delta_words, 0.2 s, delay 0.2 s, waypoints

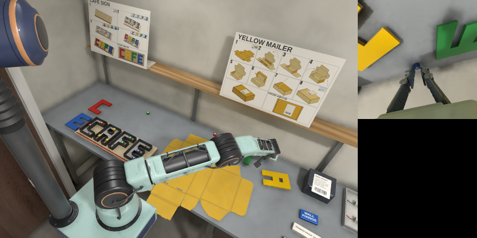R 523 955 803, 31 80 51, -86 0 51, 18. Base. Camera 1760, 3 66 75, 100 -5 0

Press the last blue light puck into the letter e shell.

R left 2 up 8 near 4 tipaway 0 close 10 B500500500
